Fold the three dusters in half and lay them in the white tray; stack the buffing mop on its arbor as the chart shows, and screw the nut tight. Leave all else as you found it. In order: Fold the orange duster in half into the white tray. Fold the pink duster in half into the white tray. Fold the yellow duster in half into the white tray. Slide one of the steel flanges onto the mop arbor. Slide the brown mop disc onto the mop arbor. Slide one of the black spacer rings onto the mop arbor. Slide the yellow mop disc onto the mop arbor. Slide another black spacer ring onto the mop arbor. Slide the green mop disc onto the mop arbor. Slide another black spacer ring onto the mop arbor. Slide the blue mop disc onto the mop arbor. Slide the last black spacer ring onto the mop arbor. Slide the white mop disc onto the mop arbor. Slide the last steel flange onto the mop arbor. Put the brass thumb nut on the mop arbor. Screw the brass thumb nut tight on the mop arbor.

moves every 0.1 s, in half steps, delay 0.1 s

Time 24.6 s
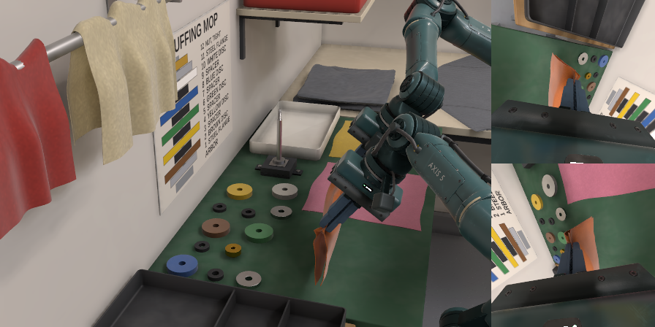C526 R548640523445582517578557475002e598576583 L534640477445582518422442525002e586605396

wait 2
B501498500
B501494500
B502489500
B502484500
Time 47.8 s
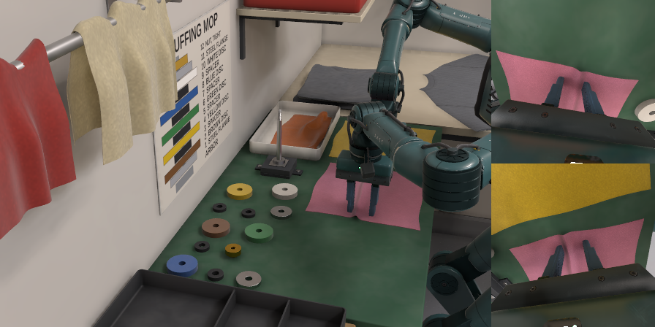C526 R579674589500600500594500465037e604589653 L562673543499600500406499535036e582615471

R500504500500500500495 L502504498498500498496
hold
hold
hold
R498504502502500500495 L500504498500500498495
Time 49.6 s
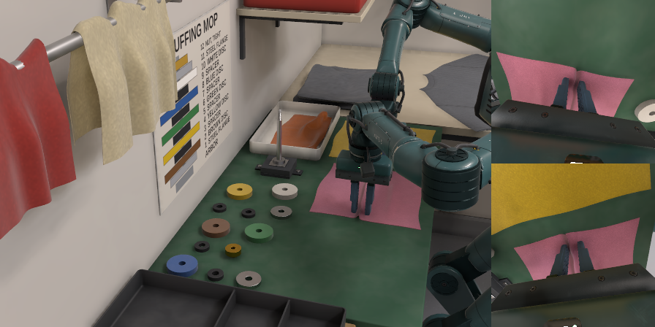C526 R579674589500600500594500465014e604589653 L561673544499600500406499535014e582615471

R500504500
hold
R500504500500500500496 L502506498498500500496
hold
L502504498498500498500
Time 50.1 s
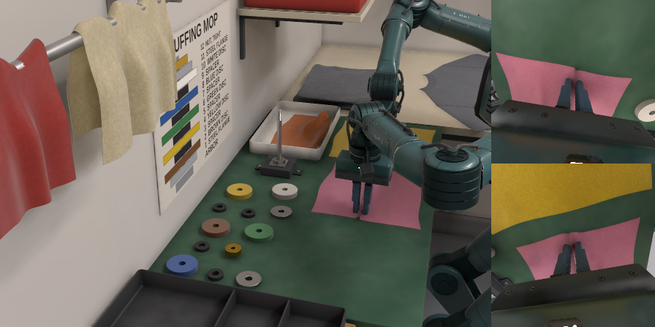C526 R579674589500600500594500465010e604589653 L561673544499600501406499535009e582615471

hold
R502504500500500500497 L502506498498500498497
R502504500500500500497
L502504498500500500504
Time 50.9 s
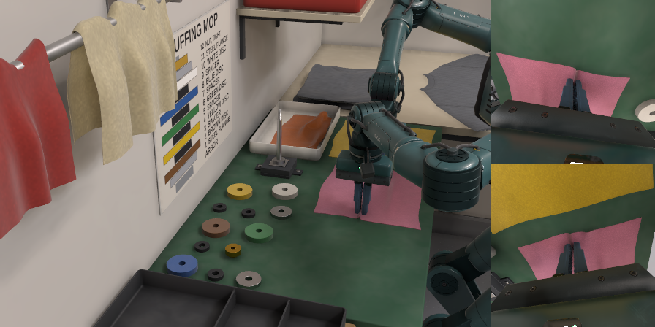C526 R579674589499600500594501465005e604589653 L561673543499600501406499535003e582615471

hold
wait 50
R504496501 L502496498
R504488501 L502488498
R500480500500500500495 L500480500
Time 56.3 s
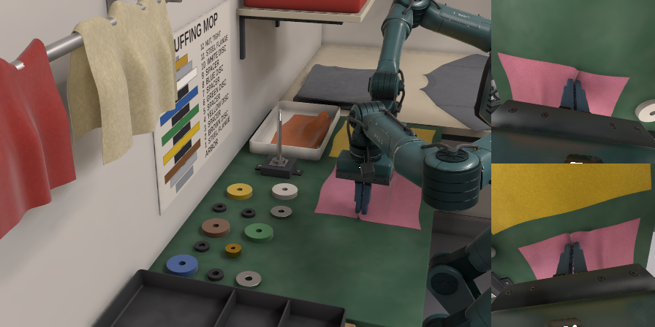C526 R579673589500600500594500465004e604589653 L562673543500600500406500535002e582615471

R500478500 L500478500
R500476500 L500478500
R500476500 L500476500
R500474500 L500474500
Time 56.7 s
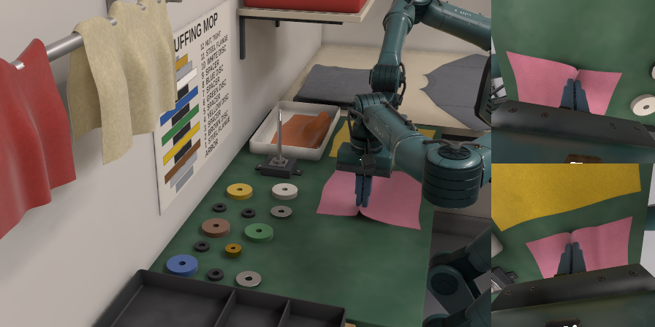C526 R579668589500600500594500465002e605587654 L562668543500600500406500535002e582614470

R500472500 L500472500
R498470502503500507500 L498470502501500506500
R496468501504498513500 L495468503504498513500
R493462503506498515500 L493462503506498515500
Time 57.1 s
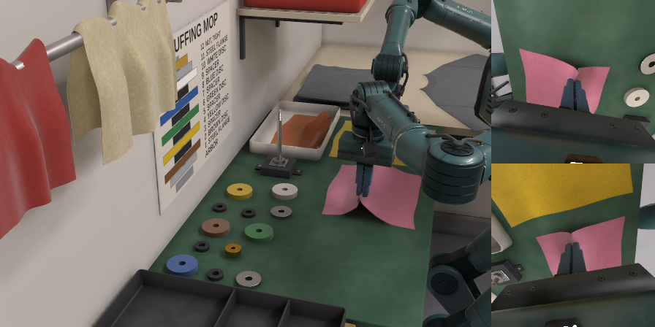C526 R579662589496600501594504465002e607583654 L561661544496600501406496535002e582612470

R491456507506498515500 L493458505506498515500
R489454508506498515500 L493454507504498515500
R489452508506498515500e523460497 L493454507504498515500e502478498
R488450510506498515500 L493452509506498515500
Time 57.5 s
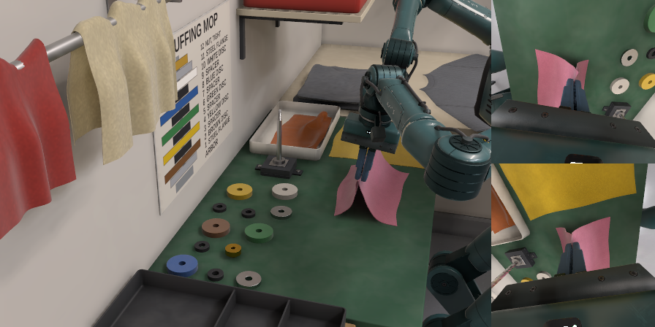C526 R577652591485599505593516467002e610576655 L560652545485599505407484533002e583609469

R488450510506498515500 L493452509506498515500
R488454512506498515500 L492454511506498515500
R488458514506498515500 L490458513505498517500
R488462514505498517500 L492462513505498517500
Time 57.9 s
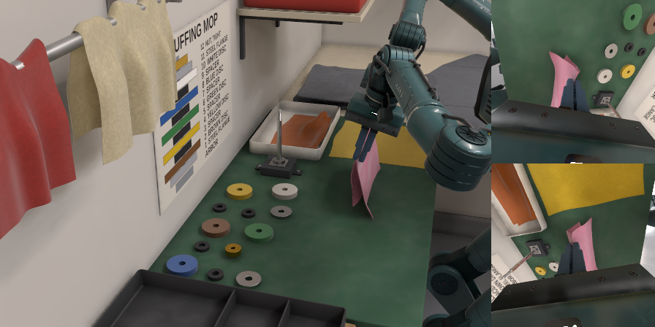C526 R574642593474596509591528469002e615569655 L558642547474596509409472531002e583605469

R488464514505498517500 L492466513505498517500
R490472515506498515500 L492474515506498515500
R492480515506498515500 L493480517506498515500
R492488523504500513500 L495488521504498513500
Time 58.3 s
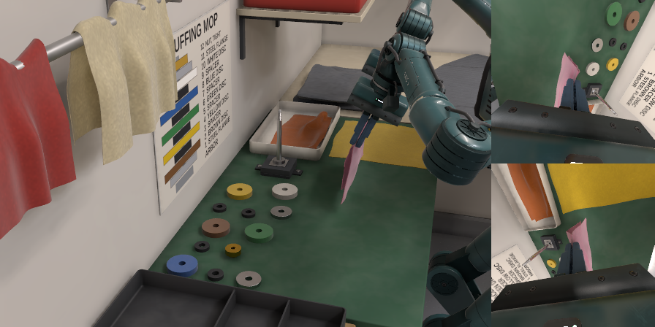C526 R572635596462592512587540472002e619564656 L557635550462592512413460528002e583603470

R497492530504500511500 L500492528502500510500
R502494543503500509500 L504494541503500509500
R506492554503500509500 L508494552503500509500
R510492564503500507500 L511494562503500509500e467478558
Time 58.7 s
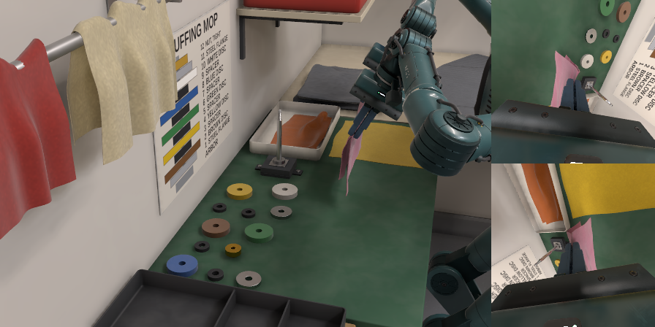C526 R571633604455588514584547473002e623563661 L557633557455588514416453526002e579601475

R513494571503500507500 L511494571503500509500
R516496579503500509500e553502561 L514494577503500509500
R516496581503500509500 L514496581503500509500
R516494581503502507500 L514494581503502509500
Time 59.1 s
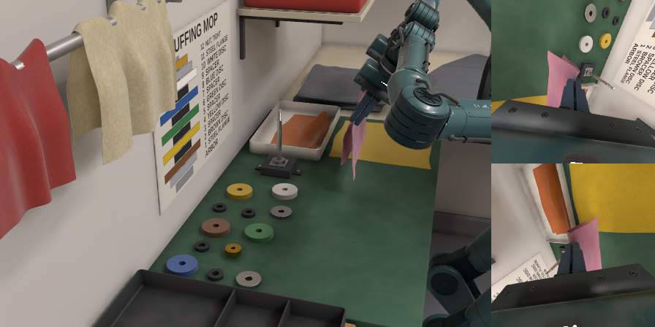C526 R574632620450585515581553475002e633563674 L560632573450585515419448526002e571597490

R514496583505502507500 L514496583503502509500
R512496581505500509500 L512496579503500509500
R510496576503500509500 L511496575503500509500
R508496568503500509500e558528543 L506496568505500509500
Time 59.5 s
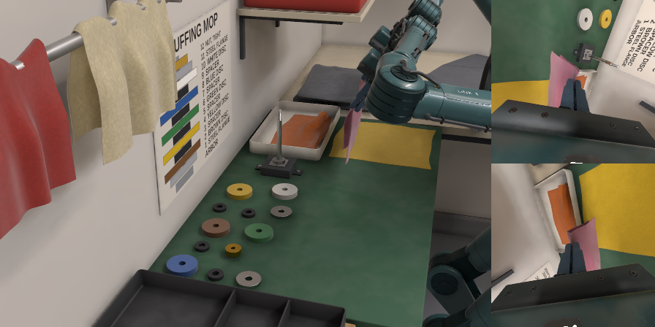C526 R577631638445581517578558476002e646568687 L563631591445582517422442525002e566594510

R503498561503500509500e551526534 L501498561505500509500
R496498552504502511500 L494498552504500511500
R488498549506502515500 L488498549504500515500
R481498548506500515500 L483500546505502517500
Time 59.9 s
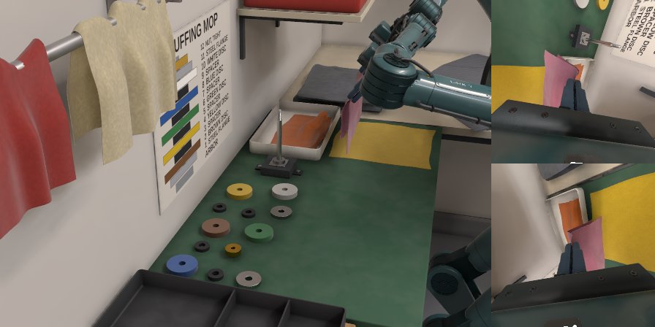C526 R577630650439577520573564477002e657574696 L562630604439577519427436523002e566593523

R477500547506500515500 L477500545505502517500e505494533
R471500546506500515500 L471500546506500515500e505494531
R467500543505500517500 L467500545506500515500
R465500543503500517500 L465502541506500515500
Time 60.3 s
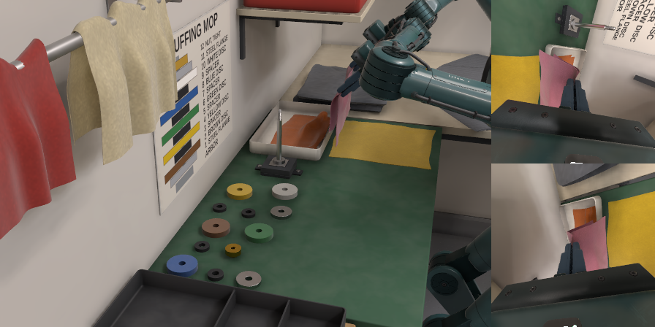C526 R571630661431568522565573480002e662580700 L557630614430568522435427521002e567592531

R466500537504500515500e506534515 L466502535506500515500
R478500523e500526510 L478500523
R493500507501500504500
hold
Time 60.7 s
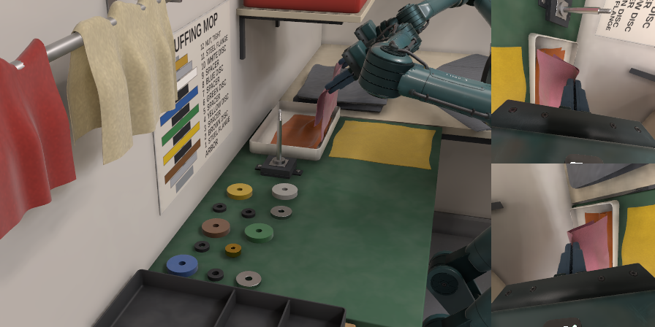C526 R566630667425562524559579481002e663587703 L551630620425562524441421518002e567593536

R500500500 L500500498500500502500
L500500500
R500500500
hold
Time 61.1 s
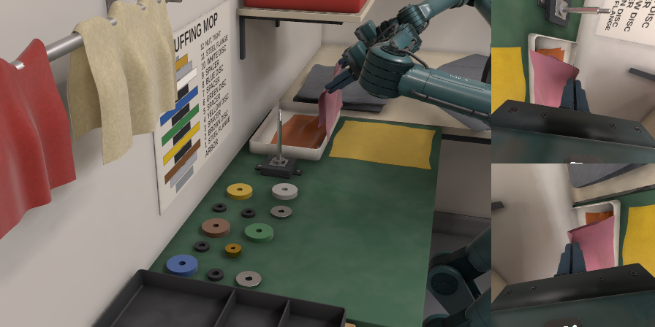C526 R566630667425561524558579481002e663587703 L551630620425561524442421519002e567593536

hold
hold
R498498498
hold
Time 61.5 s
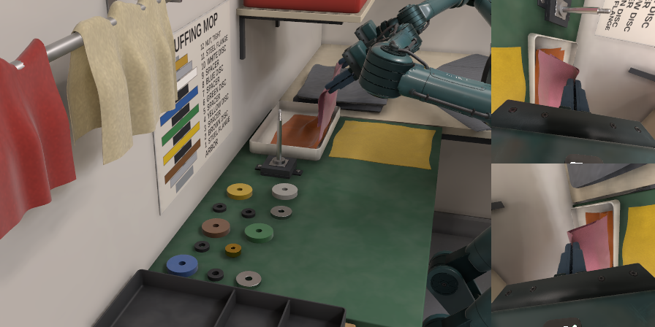C526 R566630667425561524558579481002e663587703 L551630620425561524442421519002e567593536

hold
hold
hold
hold
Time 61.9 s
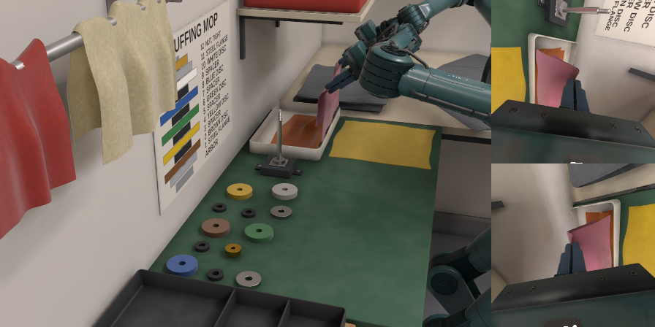C526 R566630667425561524558579481002e663587703 L551630620425561524442421519002e567593536

hold
hold
hold
hold
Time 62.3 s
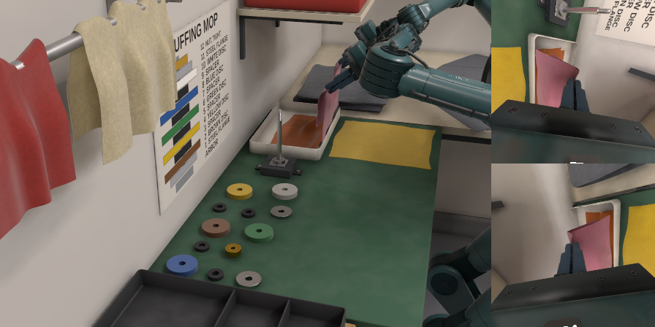C526 R566630667425561524558579481002e663587703 L551630620425561524442421519002e567593536

hold
hold
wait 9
R479500507501500504500 L477500507501500504500
R457500514503500507500 L455500513503500507500
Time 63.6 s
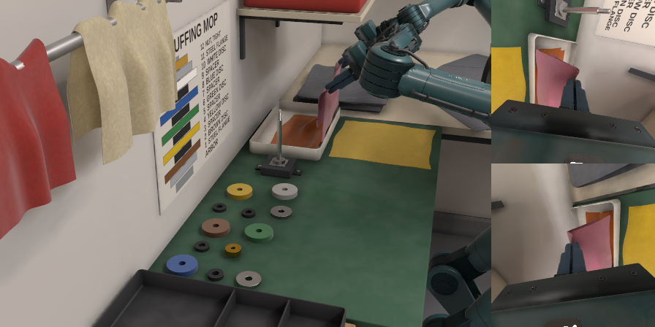C526 R565630667424561524558579481002e663587703 L551630620424561524442421519002e567593536

R447502516503500509500 L447502516503500509500
R449500516502500510500 L451502517503500509500
R451500517502500510500e475498494 L453502517503502509500
R453502515503500509500 L451502517504502511500
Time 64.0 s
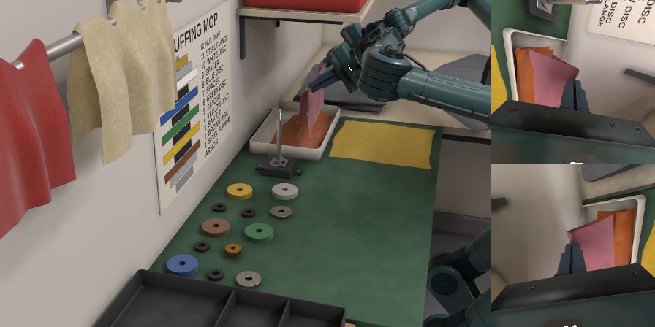C526 R554630670421556525553583483002e657587702 L540631624421556525446417517002e567595537

R453502515503500509500 L451502515504500511500
R453504515503500509500 L455502515503500509500
R455502513 L455502515
R457504514 L455506513e502502510
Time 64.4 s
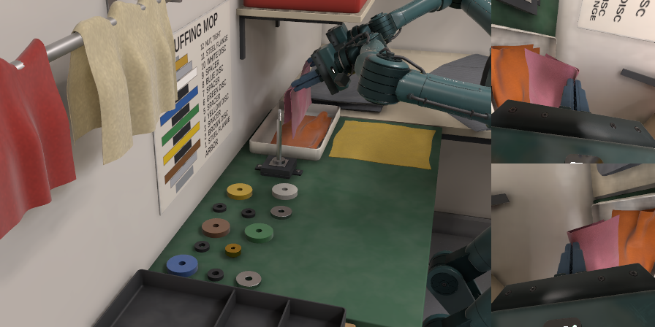C526 R544631674418551526548586484002e651588700 L529631627418551526452414515002e567597538

R457506514 L457508514500500498500
R459506514498500498500e472494486 L459506514
R460508512e472492486 L462508512500500498500
R460508512 L462506512
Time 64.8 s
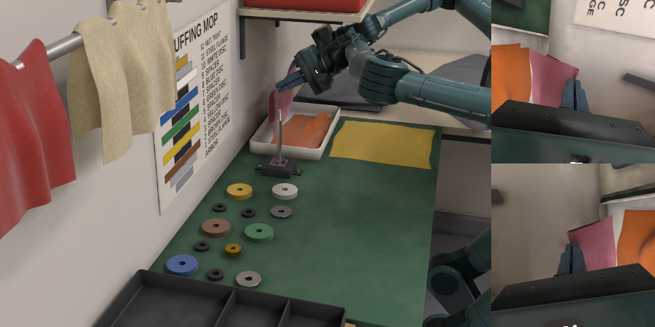C526 R534632677418552526549586484002e644587697 L520633630418552526451414515002e567598541

R462508512500500498500 L461508514498500498500
R464506511 L464508513
R479504505 L479504507
R493502503
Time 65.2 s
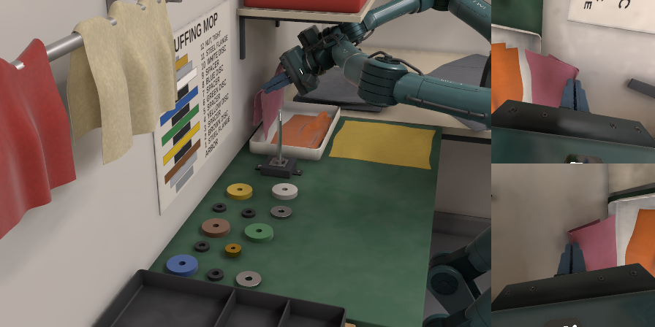C526 R526634679419553526550585484002e638588694 L512635633419553525449415516002e568600544

hold
hold
hold
hold
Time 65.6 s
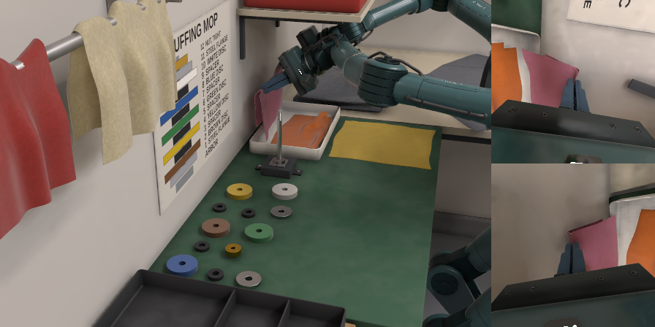C526 R526634679419553526550585484002e637588694 L512635633419553525450415516002e568601545

hold
hold
R500500502
hold
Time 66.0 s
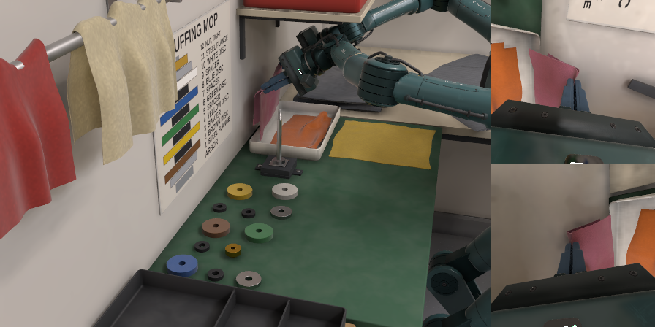C526 R526634679419553526550585484002e637588694 L512634633419553525450415516002e568601545

hold
hold
hold
hold
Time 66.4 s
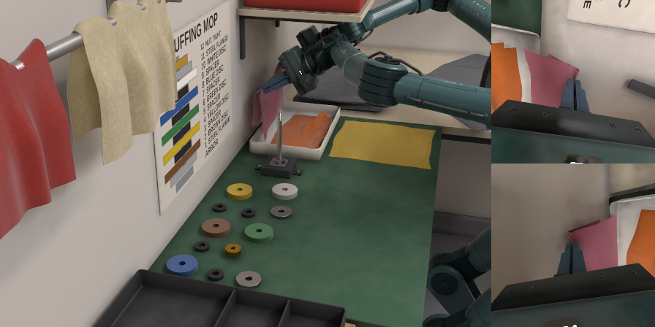C526 R526634680419553526550585484002e638588694 L512634633419553525450415516002e568601545

hold
R504506499499500496500 L502508498499500496500
R509514497497500491500 L507514497499500492500
R509516497497500491500 L509516497497500491500
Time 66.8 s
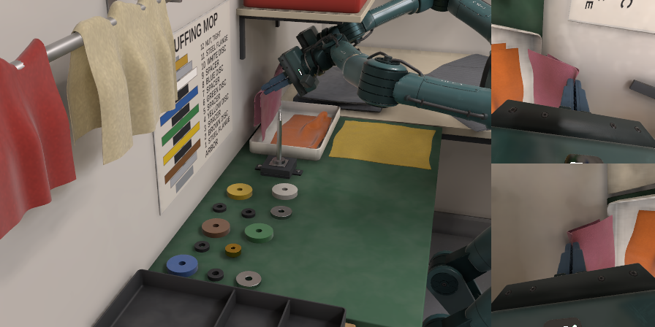C526 R527635679420555526552584483002e638588694 L512636633420555525448416517002e568601545

R511516496497500491500 L510516498497500491500
R513518496497500491500 L513518496497500491500
R513518496497500491500 L515518494497500491500
R515518496496500489500 L517520495496500489500
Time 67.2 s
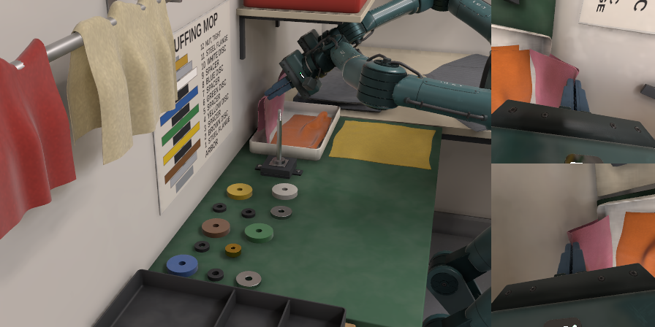C526 R529639678424560524557580482002e638588694 L514639632424560524442420518002e568602544

R519520495496500487500 L519520495496500487500
R521520493496500487500 L521520495496500487500
R521520493496500487500 L521520493496500487500
R523522493496500485500e502492498 L521522493496500487500
